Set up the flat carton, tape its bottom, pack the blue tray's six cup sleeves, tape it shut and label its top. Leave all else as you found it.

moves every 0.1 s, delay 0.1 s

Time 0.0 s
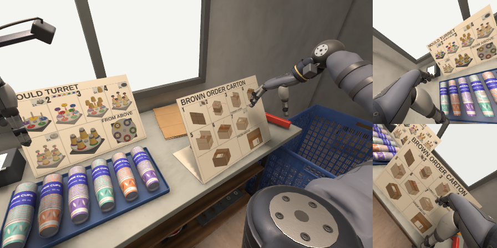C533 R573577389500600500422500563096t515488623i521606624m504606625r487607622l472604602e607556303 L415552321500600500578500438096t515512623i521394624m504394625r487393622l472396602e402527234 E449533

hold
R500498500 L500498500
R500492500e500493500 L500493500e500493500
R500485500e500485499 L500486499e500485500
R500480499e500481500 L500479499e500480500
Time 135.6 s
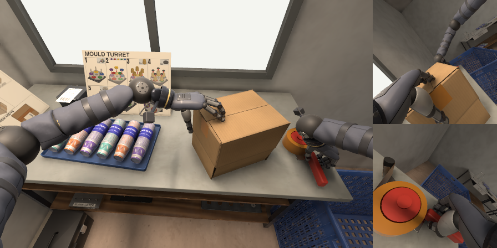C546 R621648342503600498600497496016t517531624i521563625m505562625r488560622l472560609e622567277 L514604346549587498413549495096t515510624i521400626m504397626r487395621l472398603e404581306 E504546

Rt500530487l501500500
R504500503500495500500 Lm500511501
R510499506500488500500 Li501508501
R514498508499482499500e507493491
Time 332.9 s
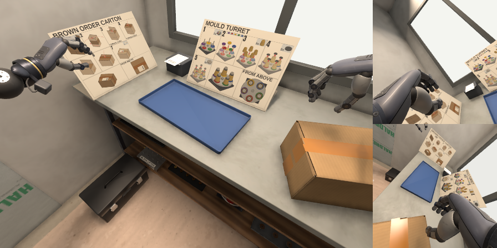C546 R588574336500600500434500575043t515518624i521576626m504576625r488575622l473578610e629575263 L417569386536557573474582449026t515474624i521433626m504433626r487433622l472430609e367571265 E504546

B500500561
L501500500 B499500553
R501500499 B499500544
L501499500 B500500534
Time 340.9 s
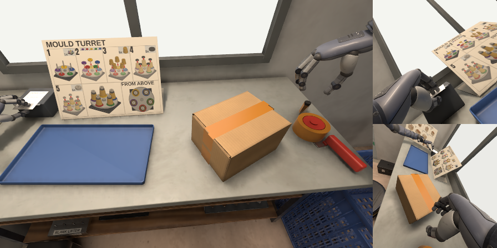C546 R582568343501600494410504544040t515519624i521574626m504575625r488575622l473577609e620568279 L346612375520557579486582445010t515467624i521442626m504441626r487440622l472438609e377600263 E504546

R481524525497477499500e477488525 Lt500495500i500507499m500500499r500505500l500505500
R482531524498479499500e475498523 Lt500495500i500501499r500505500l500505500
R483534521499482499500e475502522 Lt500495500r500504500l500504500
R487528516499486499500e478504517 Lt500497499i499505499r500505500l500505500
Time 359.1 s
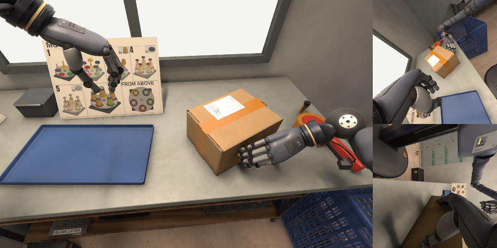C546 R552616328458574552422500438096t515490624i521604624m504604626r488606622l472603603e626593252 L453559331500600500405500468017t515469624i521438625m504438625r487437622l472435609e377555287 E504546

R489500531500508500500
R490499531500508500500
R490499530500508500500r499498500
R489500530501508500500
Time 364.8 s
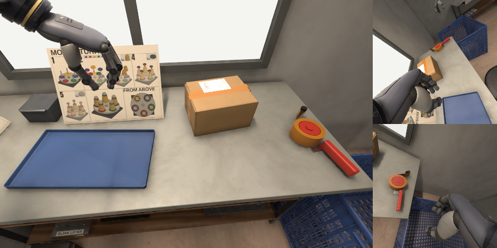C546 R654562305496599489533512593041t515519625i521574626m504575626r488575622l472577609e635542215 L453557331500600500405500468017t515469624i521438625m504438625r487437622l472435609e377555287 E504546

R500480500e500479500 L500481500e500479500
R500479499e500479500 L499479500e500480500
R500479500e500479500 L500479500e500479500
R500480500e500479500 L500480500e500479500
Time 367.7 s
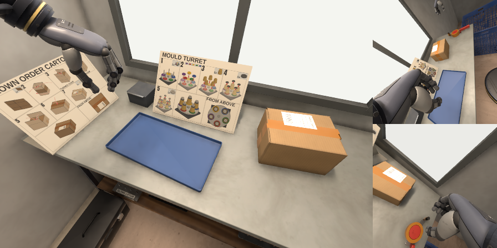C546 R654564305496599489533512593041t515519625i521574626m504575626r488575622l472577609e635541214 L452559331500600500405500468017t515469624i521438625m504438625r487437622l472435609e377554286 E504546

B500500579
B500500580
R499499500 B500500582
B500500583
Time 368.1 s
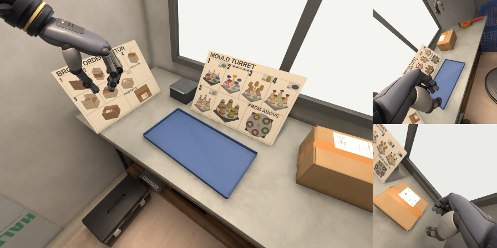C546 R654564305496599489533512594041t515519625i521574626m504575626r488575622l472577609e635541214 L452559331500600500405500468017t515469624i521438625m504438625r487437622l472435609e377554286 E504546

B500500584
B500500585
L499499499 B500500585
B500500584
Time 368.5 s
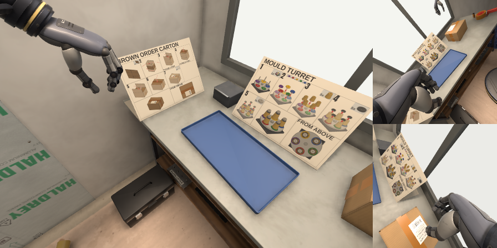C546 R654564305496599489533512594041t515519625i521574626m504575626r488575622l472577609e635541215 L452559331500600500405500468017t515469624i521438625m504438625r487437622l472435609e377554286 E504546

B500500583
L500500500 B500500583
B500500582
R500500500 B500500579
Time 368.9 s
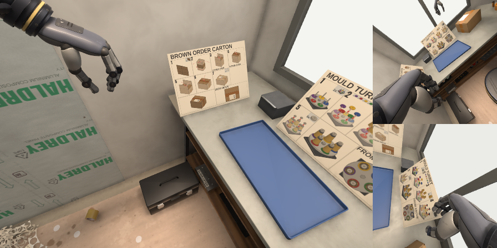C546 R654564305496599488533512594041t515519625i521574626m504575626r488575622l472577609e635541219 L452558331500600500405500468017t515469624i521438625m504438625r487437622l472435609e374554282 E504546

B500500577
B500500574
B500500572
B500500568
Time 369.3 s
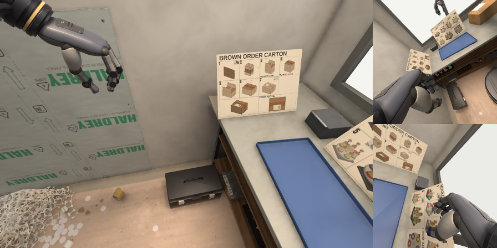C546 R654564305496599488533512594041t515519625i521574626m504575626r488575622l472577609e635541215 L452559331500600500405500468017t515469624i521438625m504438625r487437622l472435609e377554286 E504546

B500500565
R500500499 B500500561
B500500557
R501499499 L501500500 B500500553
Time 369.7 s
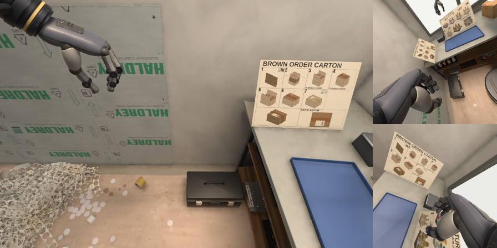C546 R654564305496599488533512594041t515519625i521574626m504575626r488575622l472577609e635541214 L452559331500600500405500468017t515469624i521438625m504438625r487437622l472435609e377554286 E504546

B500500548
B500500543
B500500538
R500500499 B500500534
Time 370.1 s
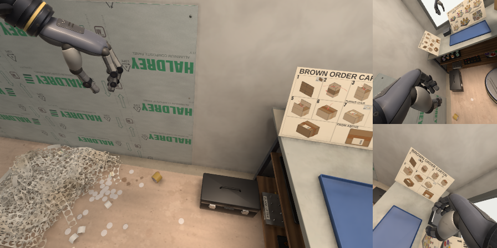C546 R654564305496599489533512594041t515519625i521574626m504575626r488575622l472577609e635541214 L452559331500600500405500468017t515469624i521438625m504438625r487437622l472435609e377554286 E504546

B500500528
R500500499500501500500 B500500523
L501499500 B500500517
R501500499 B500500512
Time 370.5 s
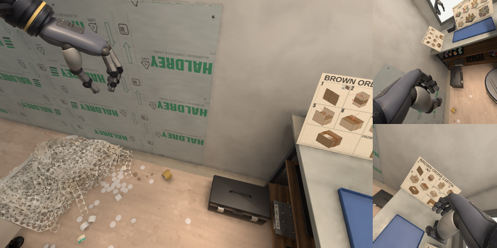C546 R654564305496599488533512594041t515519625i521574626m504575626r488575622l472577609e635541214 L452559331500600500405500468017t515469624i521438625m504438625r487437622l472435609e377554286 E504546

L501500500 B500500506
B503500501
B511500499
B522500499
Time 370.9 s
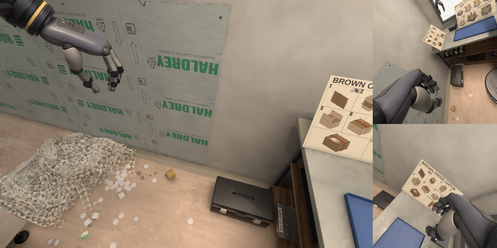C546 R654564305496599489533512593041t515519625i521574626m504575626r488575622l472577609e635541214 L453558331500600500405500468017t515469624i521438625m504438625r487437622l472435609e377554287 E504546

B533500499
B543500499
B552500499
B558500500
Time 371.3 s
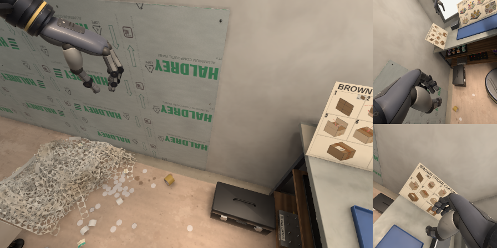C546 R654563305496599489533512593041t515519625i521574626m504575626r488575622l472577609e635541217 L453558331500600501405500468017t515469624i521438625m504438625r487437622l472435609e377554290 E504546

B562500500
B564500499
B564500498
B562500499
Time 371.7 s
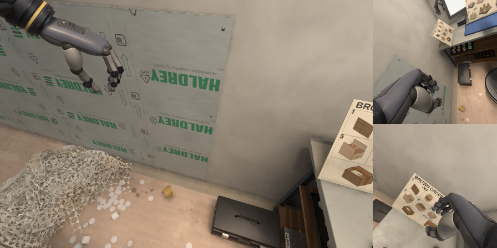C546 R654564305496599489533512593041t515519625i521574626m504575626r488575622l472577609e635541214 L453559331500600500405500468017t515469624i521438625m504438625r487437622l472435609e377554287 E504546

B557500500
B550500500
B541500499
B532500500
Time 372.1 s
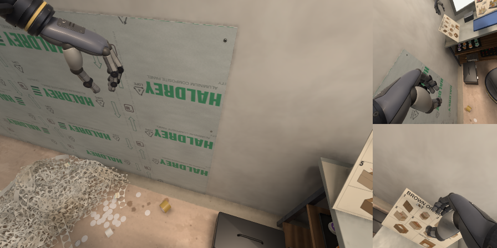C546 R654564304496599488533512593041t515519625i521574626m504575626r488575622l472577609e635540213 L453559331500600500405500468017t515469624i521438625m504438625r487437622l472435609e377554286 E504546

B521500500
R500499497 B509500500
hold
hold
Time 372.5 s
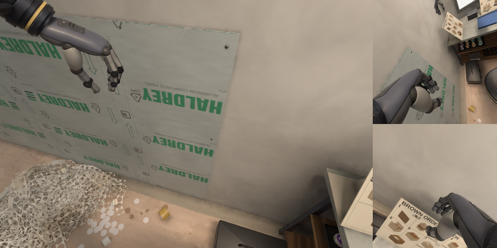C547 R654564304496599488533513593041t515519625i521574626m504575626r488575622l472577609e635540213 L453559331500600500405500468017t515469624i521438625m504438625r487437622l472435609e377554285 E504546

hold
hold
hold
hold
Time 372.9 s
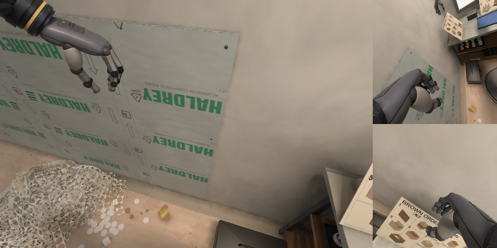C546 R654564305496599489533512593041t515519625i521574626m504575626r488575622l472577609e635541214 L453559331500600500405500468017t515469624i521438625m504438625r487437622l472435609e377554287 E504546

hold
hold
E489499
E466497
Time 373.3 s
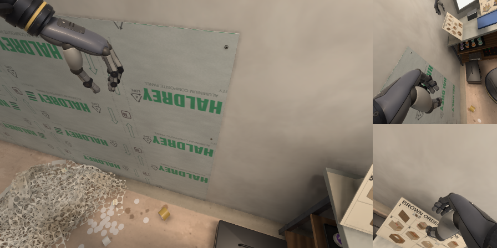C546 R654564305496599489533512593041t515519625i521574626m504575626r488575622l472577609e635541214 L453559331500600500405500468017t515469624i521438625m504438625r487437622l472435609e377554287 E504546

E435494
E403491
E376489
E357488
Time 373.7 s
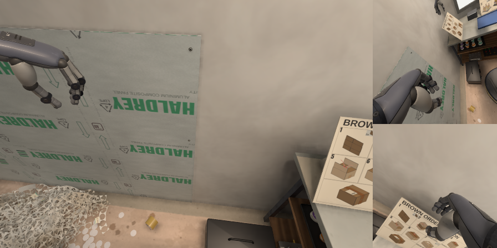C545 R633564338499599488511512599041t515519625i521574626m504575626r488575622l472577609e634541245 L430559317500600500415500447017t515469624i521438625m504438625r487437622l472435609e367555257 E490545

E348487
E350487
E361488
E383490
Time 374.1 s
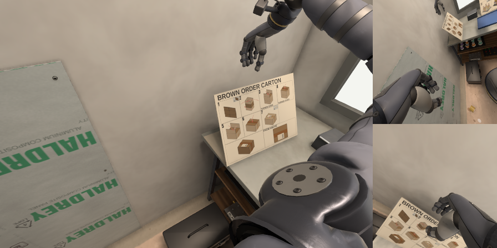C542 R540565396506599490450512586041t515519625i521574626m504575626r488575622l472577609e597542323 L390560258500600500464500407017t515469624i521438625m504438625r487437622l472435609e376556172 E454541

E412492
E447495
hold
hold
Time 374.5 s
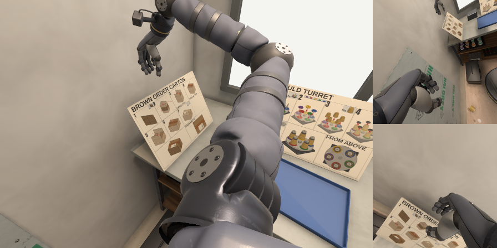C540 R465566398510599493418512557041t515519625i521574626m504575626r488575622l472577609e547543355 L387561210500600500506500400017t515469624i521438625m504438625r487437622l472435609e411557125 E429539

hold
hold
hold
hold
R501507516
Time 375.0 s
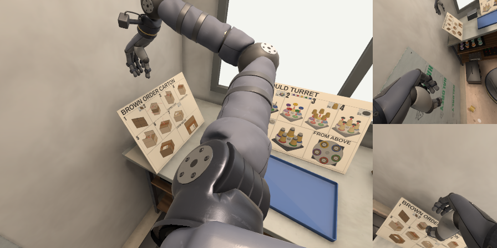C540 R459566396510599494417512554041t515519625i521574626m504575626r488575622l472577609e543543356 L388561206500600500510500400017t515469624i521438625m504438625r487437622l472435609e414557122 E427539

R502514532
R503518541
R503519545500499500500
R503519544
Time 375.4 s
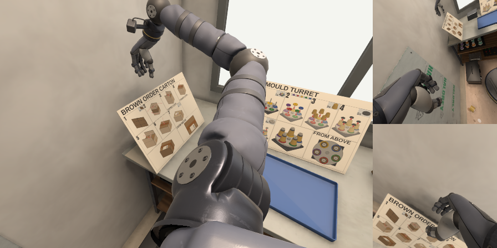C540 R461572410510599493416512554041t515519625i521574626m504575626r488575622l472577609e539547359 L388561206500600500510500400017t515469624i521438625m504438625r487437622l472435609e414557122 E427539

R502520538
R501522523
R501521509
R502511502
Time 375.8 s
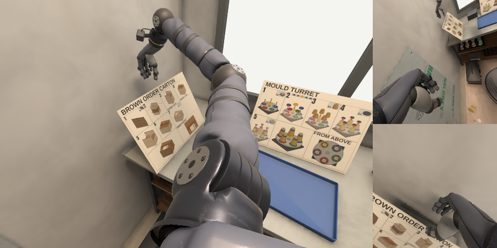C540 R462582424510599493416513553041t515519625i521574626m504575626r488575622l472577609e529558363 L388561206500600500510500400017t515469624i521438625m504438625r487437622l472435609e414557121 E427539

hold
hold
hold
hold
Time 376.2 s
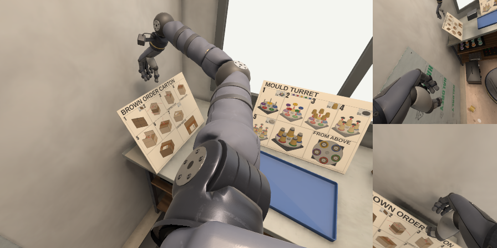C540 R462584424510599494416512553041t515519625i521574626m504575626r488575622l472577609e531556362 L388561206500600500510500400017t515469624i521438625m504438625r487437622l472435609e414557122 E427539

hold
hold
R500499498
hold
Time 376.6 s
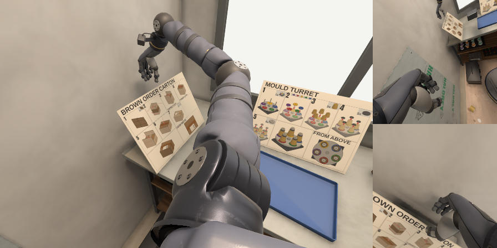C540 R461584424510599494416512553041t515519625i521574626m504575626r488575622l472577609e531556362 L388561206500600500510500400017t515469624i521438625m504438625r487437622l472435609e414557122 E427539

hold
hold
R503507498
R506514496
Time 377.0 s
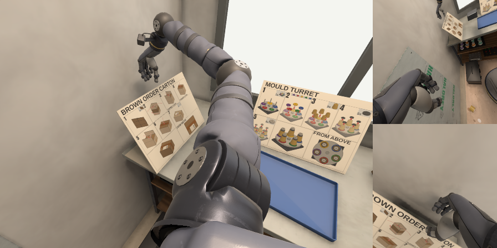C540 R461584424510599494416512553041t515519625i521574626m504575626r488575622l472577609e531555362 L388561206500600500510500400017t515469624i521438625m504438625r487437622l472435609e414557122 E427539

R508515495
R508515495
R508516495
R508517495
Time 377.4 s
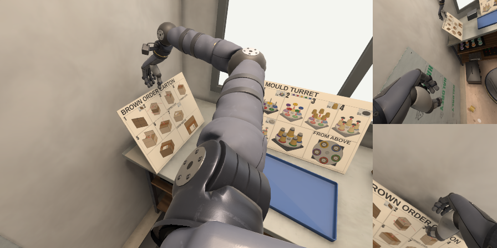C539 R465591422510599494416512553041t515519625i521574626m504575626r488575622l472577609e538547359 L388561206500600500510500400017t515469624i521438625m504438625r487437622l472435609e414557122 E427539

R507514495
R506511496
R503506498
R501502499
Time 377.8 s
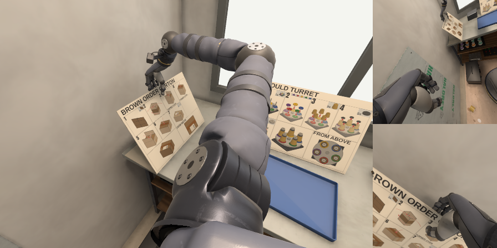C540 R468597420510599494416512553041t515519625i521574626m504575626r488575622l472577609e541543357 L388561206500600500510500400017t515469624i521438625m504438625r487437622l472435609e414557122 E427539

hold
hold
Rt500505500i500495500m500495500r500495500l500497500
Rt500506500i500494500m500494500l500496500
Rt499506500i500494500m500494500r500495500l500496500
